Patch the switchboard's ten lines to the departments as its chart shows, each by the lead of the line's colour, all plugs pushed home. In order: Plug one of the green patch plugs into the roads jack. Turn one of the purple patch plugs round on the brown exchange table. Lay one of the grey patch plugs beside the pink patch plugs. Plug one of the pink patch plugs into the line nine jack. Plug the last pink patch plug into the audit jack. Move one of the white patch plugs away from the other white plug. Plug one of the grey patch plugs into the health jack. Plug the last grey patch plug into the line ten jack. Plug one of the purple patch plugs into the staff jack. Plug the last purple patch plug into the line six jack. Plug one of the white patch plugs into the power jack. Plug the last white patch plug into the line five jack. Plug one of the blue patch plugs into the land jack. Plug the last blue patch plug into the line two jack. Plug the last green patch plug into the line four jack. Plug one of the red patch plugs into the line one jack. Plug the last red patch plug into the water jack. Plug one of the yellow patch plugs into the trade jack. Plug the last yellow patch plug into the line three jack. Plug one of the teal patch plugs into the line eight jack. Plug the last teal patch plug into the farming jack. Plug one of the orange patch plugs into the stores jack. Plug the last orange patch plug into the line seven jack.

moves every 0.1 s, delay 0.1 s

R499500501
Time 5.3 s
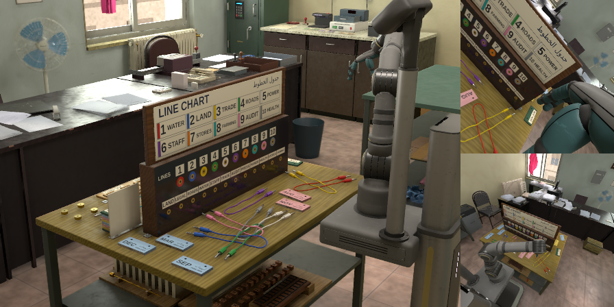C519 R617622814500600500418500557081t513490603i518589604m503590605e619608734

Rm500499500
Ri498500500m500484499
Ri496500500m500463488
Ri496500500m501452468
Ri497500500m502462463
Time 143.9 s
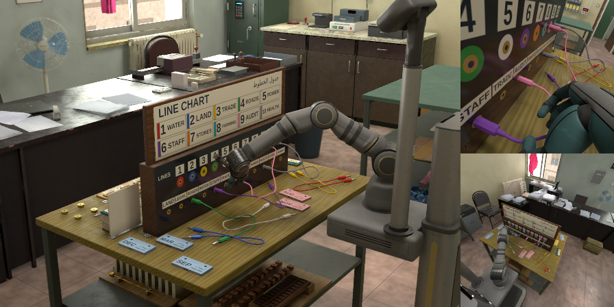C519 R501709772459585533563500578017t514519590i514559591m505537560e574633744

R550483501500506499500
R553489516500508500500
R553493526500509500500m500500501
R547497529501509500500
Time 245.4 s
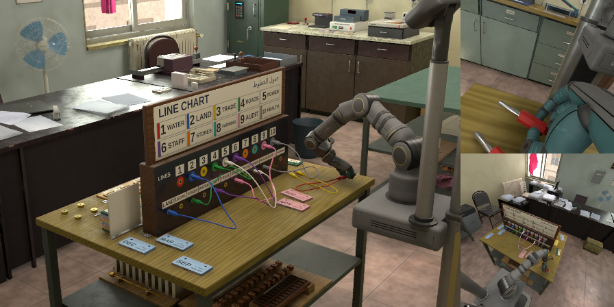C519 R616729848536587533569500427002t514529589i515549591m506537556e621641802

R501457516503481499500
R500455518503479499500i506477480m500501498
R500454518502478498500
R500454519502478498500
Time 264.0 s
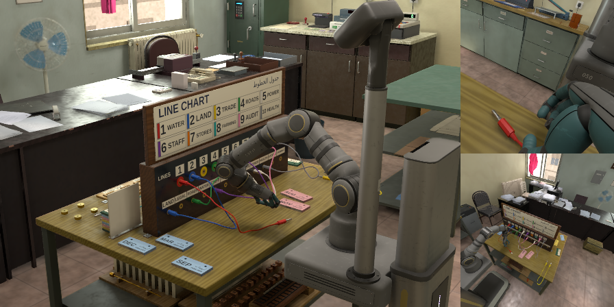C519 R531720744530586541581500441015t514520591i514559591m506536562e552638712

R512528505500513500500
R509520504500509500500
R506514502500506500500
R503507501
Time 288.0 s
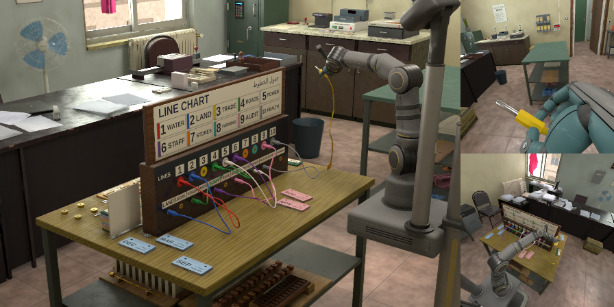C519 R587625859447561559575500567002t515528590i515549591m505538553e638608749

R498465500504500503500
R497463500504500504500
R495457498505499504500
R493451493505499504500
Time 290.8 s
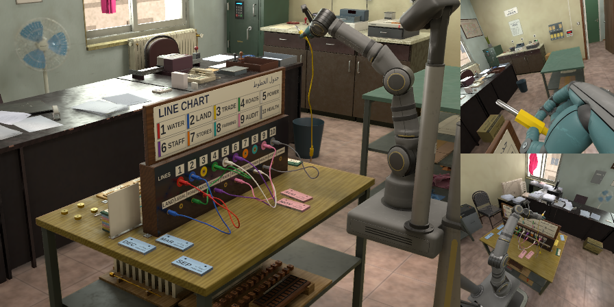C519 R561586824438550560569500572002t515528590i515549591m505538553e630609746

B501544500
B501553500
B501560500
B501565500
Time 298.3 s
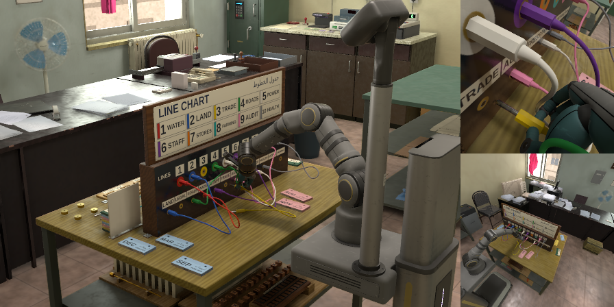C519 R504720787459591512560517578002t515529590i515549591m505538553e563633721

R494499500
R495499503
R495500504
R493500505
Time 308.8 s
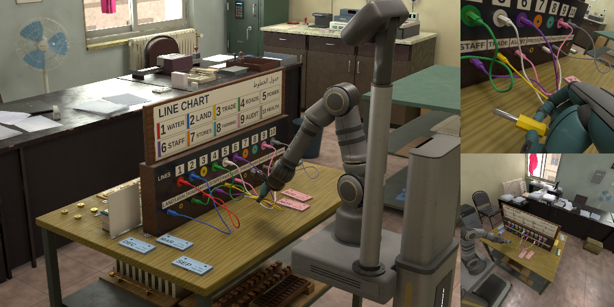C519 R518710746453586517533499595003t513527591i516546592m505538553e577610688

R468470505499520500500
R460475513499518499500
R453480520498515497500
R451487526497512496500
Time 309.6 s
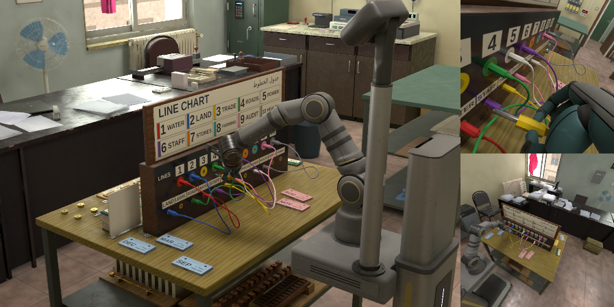C519 R490697758467591526563500578003t513527591i516546592m505538553e557623702

R484501513499500499500
R491500508
hold
hold
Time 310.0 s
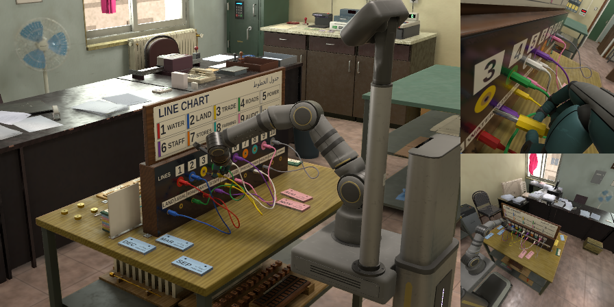C519 R485697762469592525563500577003t513527591i516546592m505538553e553627705

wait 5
R501499501
hold
hold
R501500500
hold
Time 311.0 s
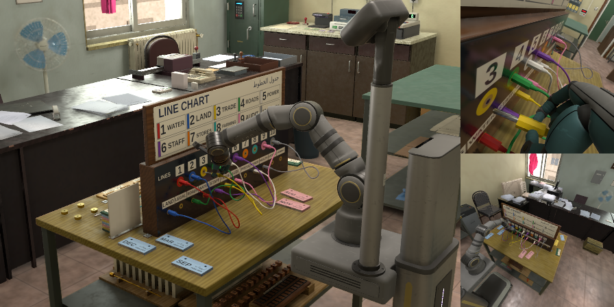C519 R485697762469592525563500577003t513527591i516546592m505538553e554626705

R500500500500501500500
R499500501500503500500
R499500502501506500500
R498500503502509501500
R498501503502509501500
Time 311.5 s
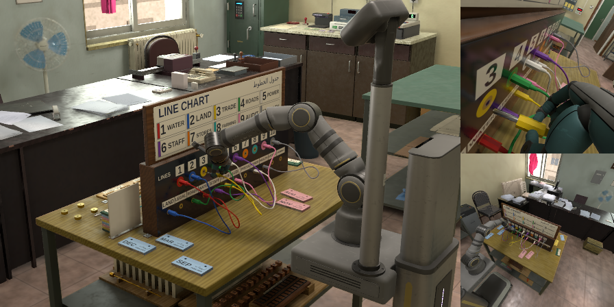C519 R484697763470591528568499573003t513527591i516546592m505538553e552628705

R498501502501506501500
hold
R501500501500501500500
R501499500
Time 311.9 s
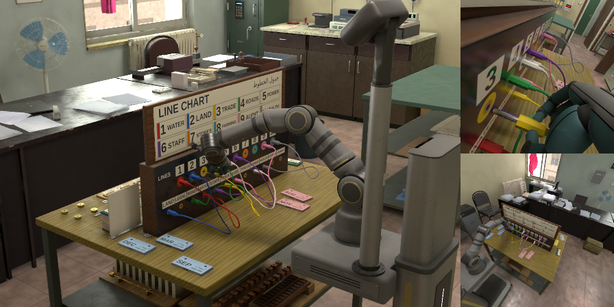C519 R484698763471591531572499569003t513527591i516546592m505538553e550630705

hold
R500499500
hold
R499499502
R498499503499500500500
R496499504
R496500504
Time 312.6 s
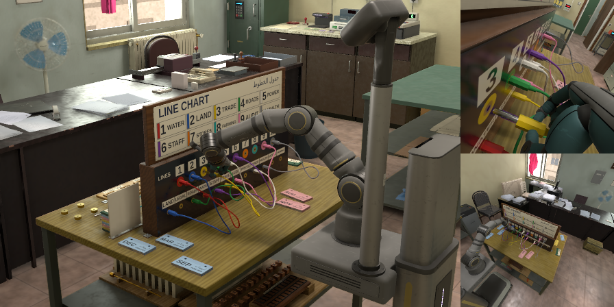C519 R483697764471591530572499569003t513527591i516546592m505538553e550631706

R494500505
R494499506
hold
hold
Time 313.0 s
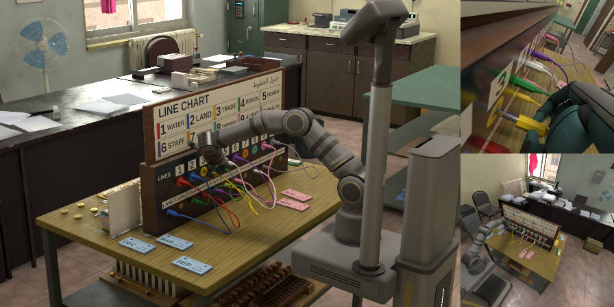C519 R481698765472591530572500569003t513527591i516546592m505538553e548633706

hold
R500500500
hold
Rt505527480i507473475
Rt504523484i506475479m500500499
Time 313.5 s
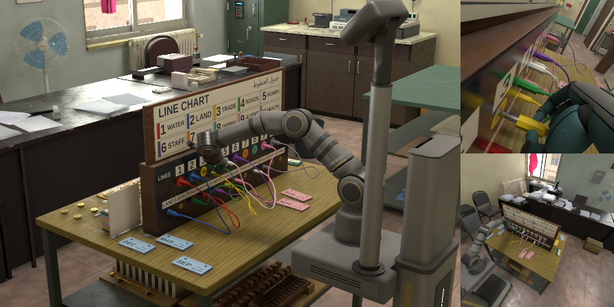C519 R481698766471591530572500569003t513527591i516546592m505538553e548633706

R501499501501499500500t504520488i505478484
R500499501503496503500t503516491i504481488m500500498
R500500501505492505500t502511494i503485491
R500500501506489508500t501507496i502488494
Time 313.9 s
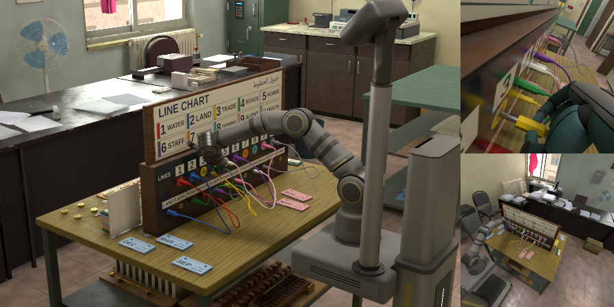C519 R481698766468589532569499572004t514526592i515546593m505538551e549631706

R501500501506489507500t501506496i502489494m500500501
R500500500504492505500t501505497i502490495
R500500500t500505498i501491495m500500502
R499500500500499501500t499504498m500499503
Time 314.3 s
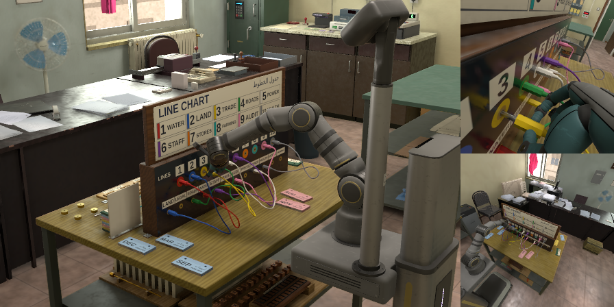C519 R481698766458585533561499579005t516524592i518546594m505538552e553627704

Rm500499503
Ri500492496m500499503
Rm500500503
Rt499511494i502487491
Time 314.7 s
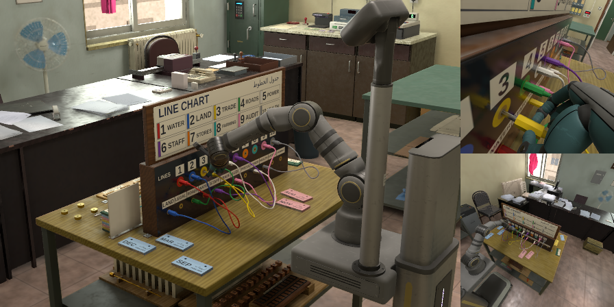C519 R480698766458585533561500579005t515524592i515546594m505537555e553627704

Rt501521488i505479483
Rt503529479i508473473m500500499
Rt503530478i507473472m500500498
R498500501
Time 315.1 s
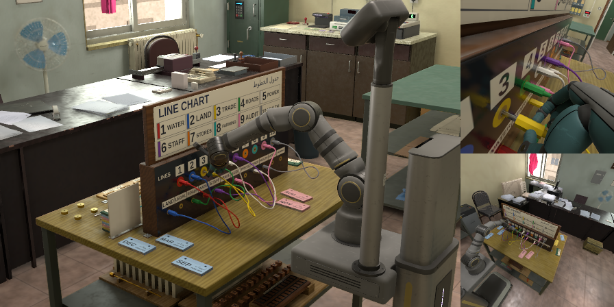C519 R480698766458585532561500579004t515526591i515546593m505537556e553627704

R497499502t503529480m500500498
R494499504m500501498
R492499506i508472471
R490500507
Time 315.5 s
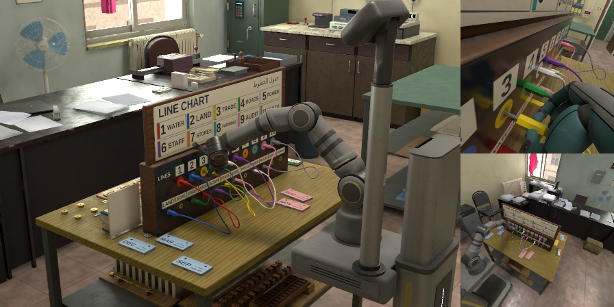C519 R479697767458585533562500579003t514527591i515547593m505538553e552628705

R490501508
R490500507
R488500509
R487500510
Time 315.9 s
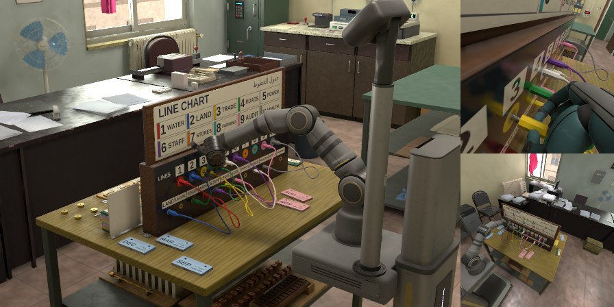C519 R477697768459585533562500579003t511528590i515548593m505538553e550630706

R487501510
R488501510
R490501508
Rt509526482i508470473
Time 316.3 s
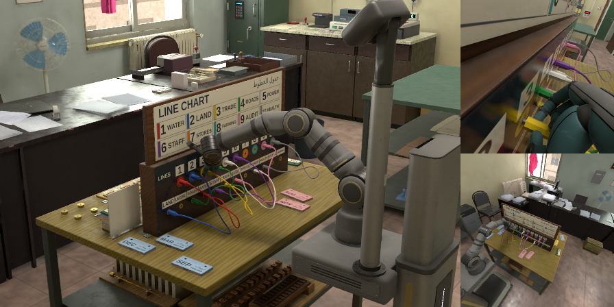C519 R475698770459585533562500579003t509528589i515548593m505538553e548633707

hold
hold
hold
hold
hold
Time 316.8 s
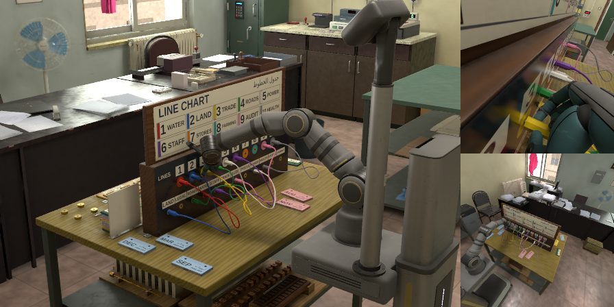C519 R475698770458585533562500579003t510528589i515548593m505538553e548633707

hold
R495500505
R494500506
R493500506
hold
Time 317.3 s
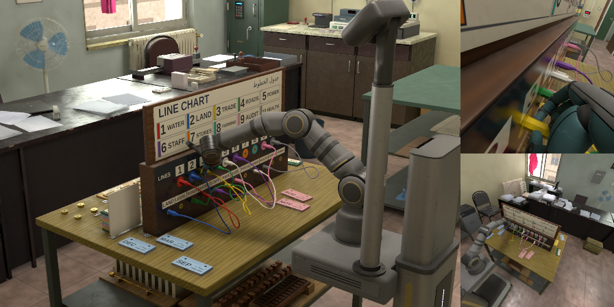C519 R474698770459585533562500579003t510528589i515548593m505538553e548633707

hold
hold
R498501503t505514493i504482489
R501501501t501500500i500499500
R501500500t500499500i500501500
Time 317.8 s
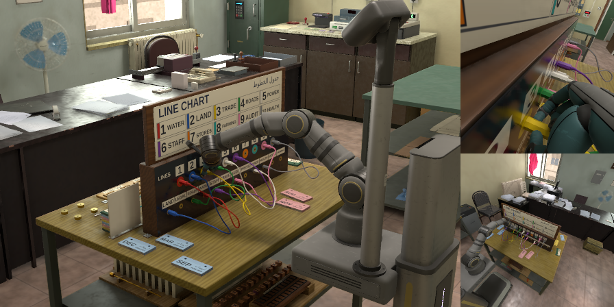C519 R474697770458585533562500579003t510528590i515548593m505538553e548633707

R502500500t500498500i500501500
R504497498t500498499i500501499
R507494496t500497499i500501499
R511488492501498500500t501492500i499509498m500499503
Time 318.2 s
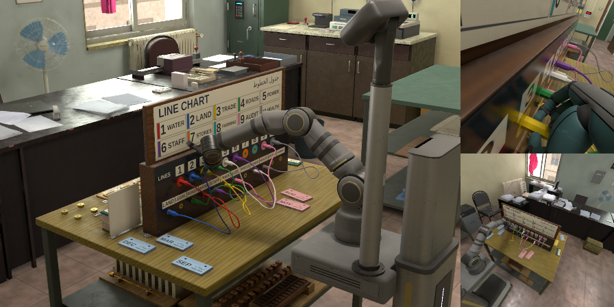C519 R475697769458585532561500579007t510525589i515551593m505538553e550631706

R513484489504496499500t502492501i499510498m500499506
R514482486507493498500t503496501i499507499m500498506
R513482485509490497500t503501501i500502500m500499506
R513482484512487497500i500499500
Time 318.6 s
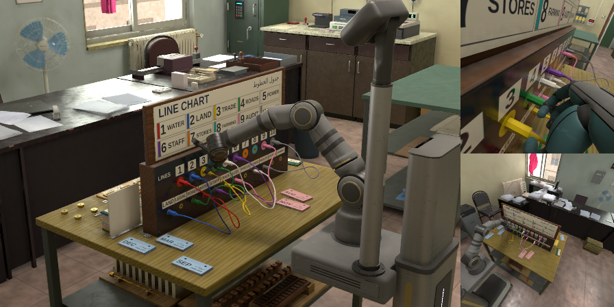C519 R480691765457583535555493583017t512519590i514560592m505536559e555624702

R512482484514484497500m500500503
R512482484515483496500t501501500
R511483484515483496500t501500500
R511484485514483497500
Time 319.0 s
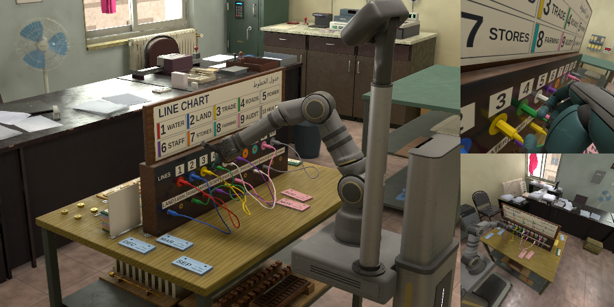C519 R484684759453578541537475590014t514521590i514559592m505536562e563616695

R511484485513483498500
R510485486512482500500
R510487486511481501500
R509489486509479503500
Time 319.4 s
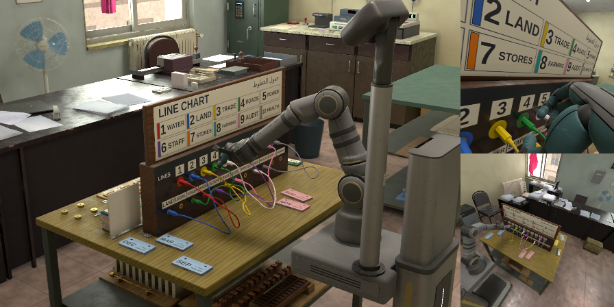C519 R487679754444572541516461591015t514520590i514559592m505536562e571611689

R509490486508479504500
R509490487507478504500
R509491487507478504500
R508491487508478504500
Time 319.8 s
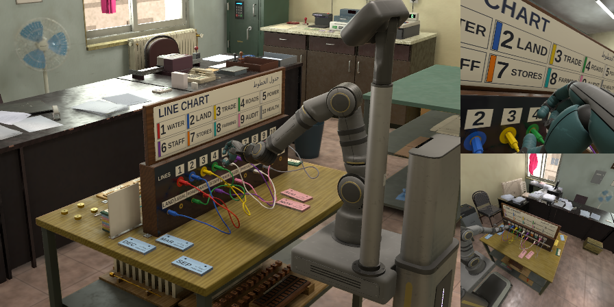C519 R490675748431565531494452588015t514520590i514559592m505536562e580609684

R508491487508479504500
R507490487508478504500
R508490487507478504500
R508490487506478503500
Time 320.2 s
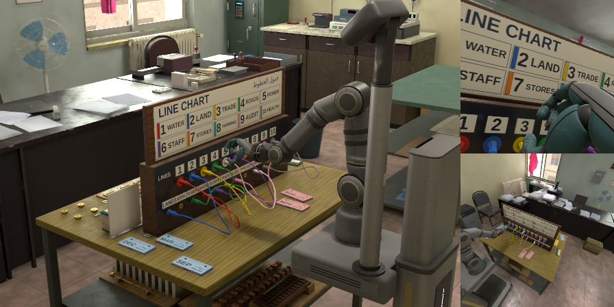C519 R493671743421559518475443578015t514520590i514559592m505536562e585608682

R507491487506478503500
R507491487505477501500
R507493487503477499500
R508494488501477496500
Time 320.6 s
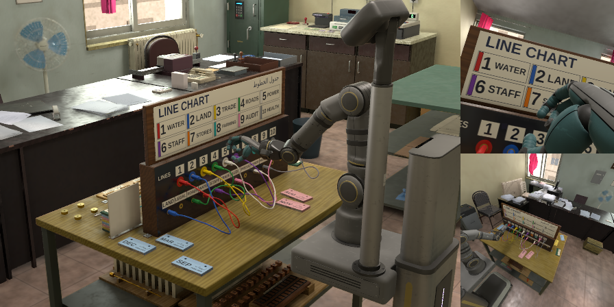C519 R495668738418557499456438565015t514520590i514559592m505536562e587608681

R508495488499478494500
R508495489498478493500
R508495488498478492500
R508495489498478491500
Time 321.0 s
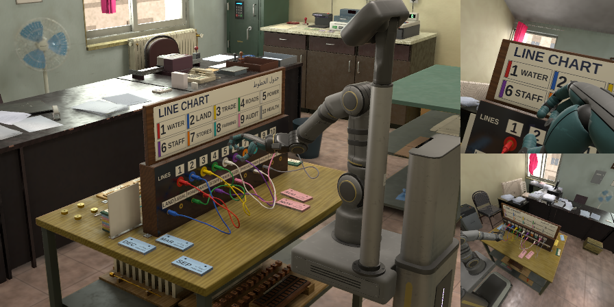C519 R499666732426563477436443551015t514520590i514559592m505536562e588608681

R508495489498478491500
R508495489498478491500
R508496488498478492500
R508496488498478492500
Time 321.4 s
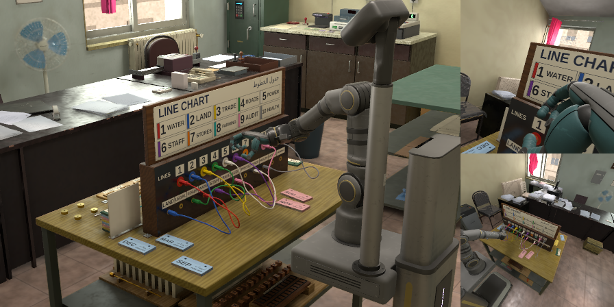C519 R502665727442569458419452533015t514520590i514559592m505536562e587608684

R508496488499479491500
R509496487501479490500
R510496486503479490500
R511496485505480490500
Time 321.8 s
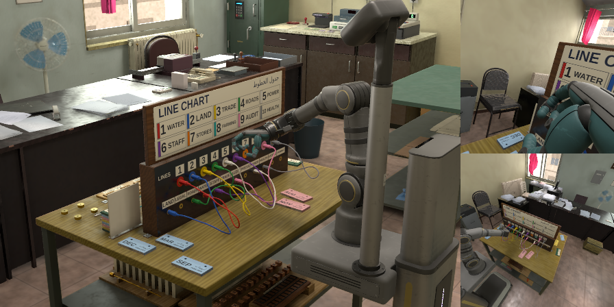C519 R506663722463575446408462509015t514520590i514559592m505536562e585608687

R512497485506480490500
R512497484507481490500
R513497484507480490500
R512497483507480490500
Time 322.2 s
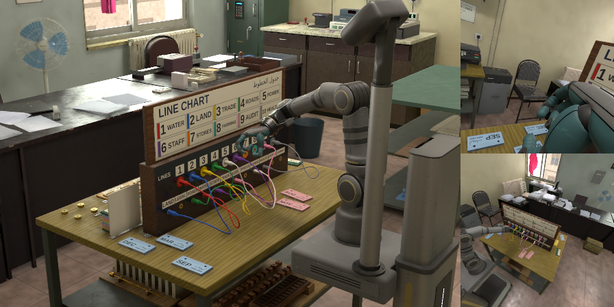C519 R511663716486583446405474484015t514520590i514559592m505536562e584609687

R513497483507480489500
R513497483507481489500
R513497484507481490500
R511497485507482491500
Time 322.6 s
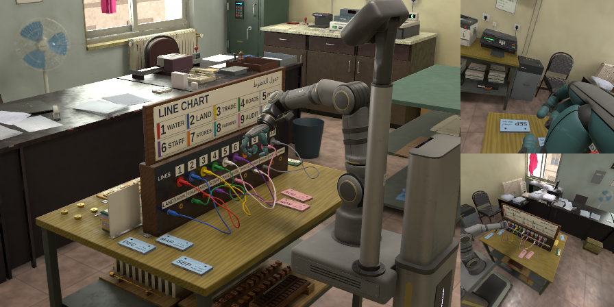C519 R517662710510588453409489460015t514520590i514559592m505536562e583609686

R510498487506484492500
R507499490504489494500
R505499493503492496500
R503499497
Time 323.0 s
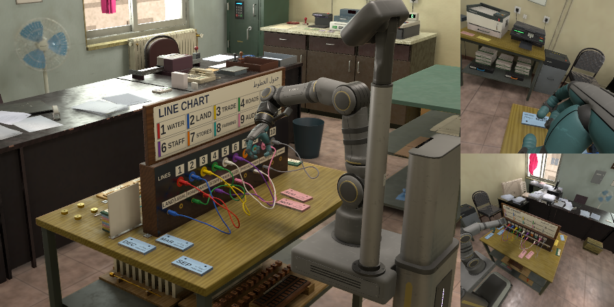C519 R520662707524589462416499445015t514520590i514559592m505536562e583608686

hold
hold
R500500501
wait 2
R500500501500500499500
B500501499
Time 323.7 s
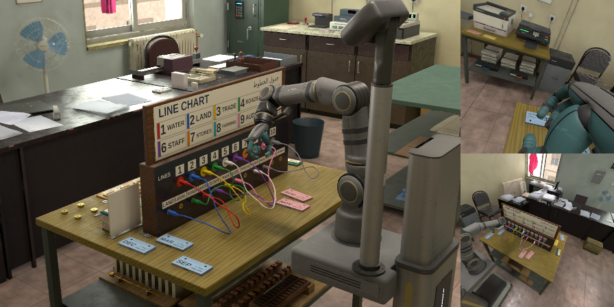C519 R521661706525589463417500444015t514520590i514559592m505536562e583608686

B499506497
B497512495
B496519492
B494526489
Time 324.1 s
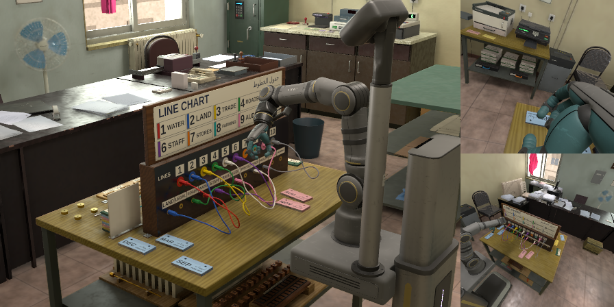C519 R520661704525589462417500445015t514520590i514559592m505536562e581608682

B493532485
B492538482
B491544480
B490550478
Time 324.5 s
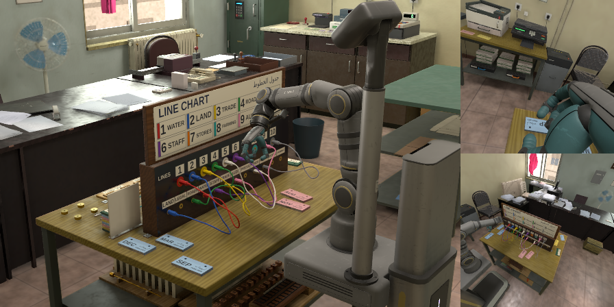C519 R515661696524589461414500448015t514520590i514559592m505536562e575608669

B489554476
B488559473
B487563471
B487567470
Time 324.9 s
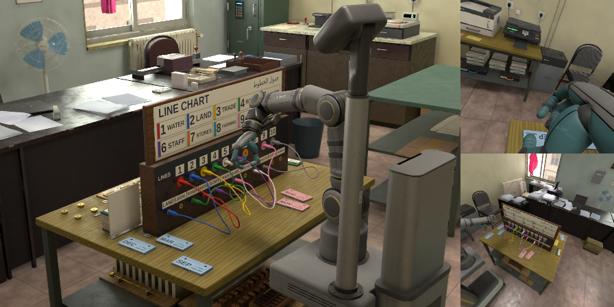C519 R507661681521589460411500455015t514520590i514559592m505536562e564608650

B487569469
B486572468
B486574466
B485576466
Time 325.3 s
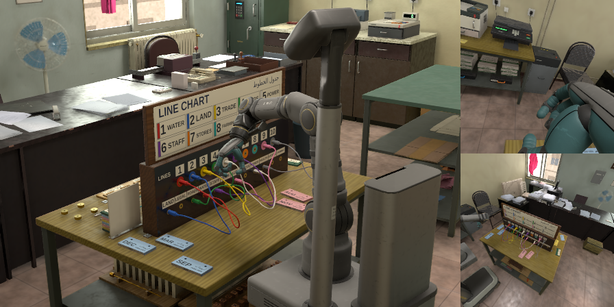C519 R494661664517589458407500463015t514520590i514559592m505536562e548608627

R499500500 B485576466
B485576466
B486575466
B486574466
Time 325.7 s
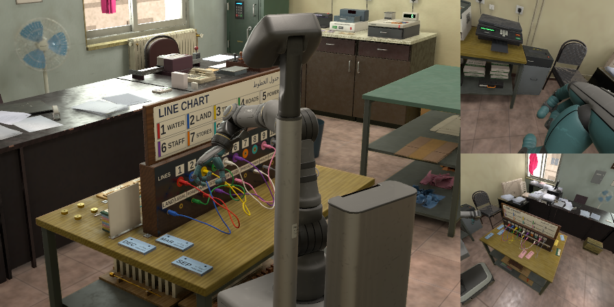C519 R479661646513589457404500472015t514520590i514559592m505536562e529608605

B486573467
B486570468
B487567470
B488563471
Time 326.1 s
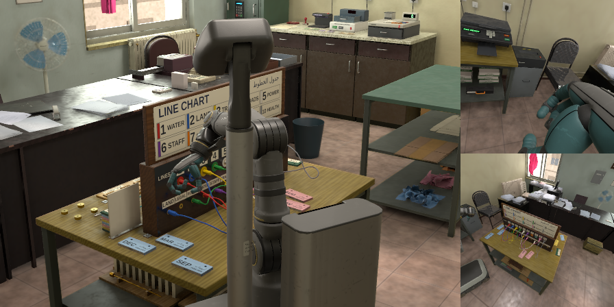C519 R463661631509589456402501481015t514520590i514559592m505536562e510608586

B488560473
B489555475
B490550477
B491545480
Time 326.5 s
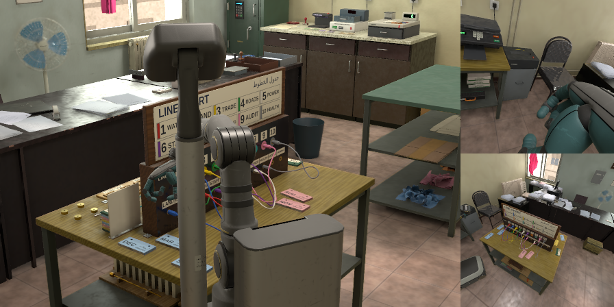C519 R449661620506589455401501489015t514520590i514559592m505536562e493608572

B492539483
B493533485
B494526488
B495520491
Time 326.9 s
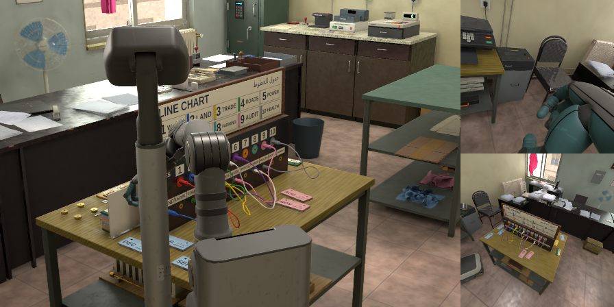C519 R440661614503589455400501494015t514520590i514559592m505536562e482608564

B497513494
B499507497
hold
hold
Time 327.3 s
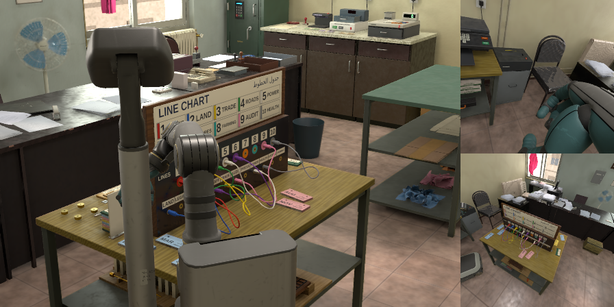C519 R437661612503589455400500495015t514520590i514559592m505536562e479608562

hold
hold
hold
B501502499
B503505496
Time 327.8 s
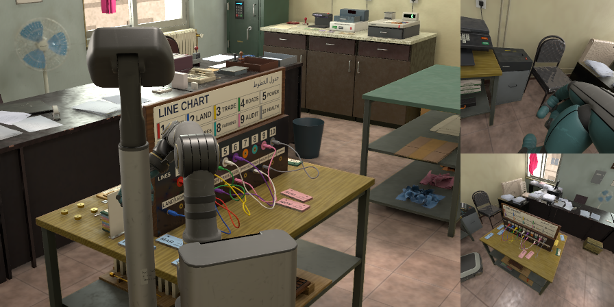C519 R437661612503589455400500495015t514520590i514559592m505536562e479608562

B506510493
B508515489
B511520486
B514524482
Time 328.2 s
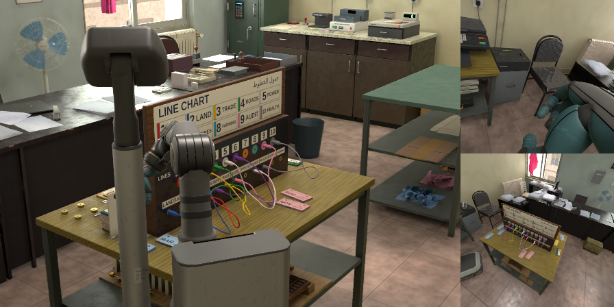C519 R434661614501589455400500497015t514520590i514559592m505536562e473608564

B518529478
B520533475
B522538472
B525541469
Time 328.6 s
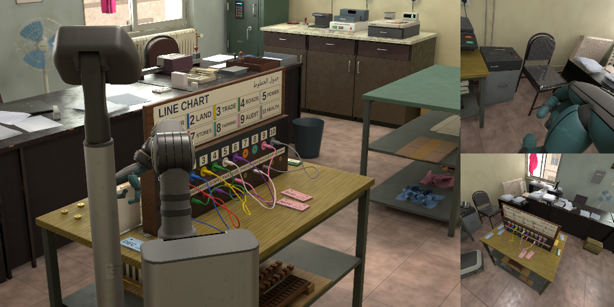C519 R425661620499589455400500504015t514520590i514559592m505536562e460608568

B527545466
B530548464
B532552462
B534555459
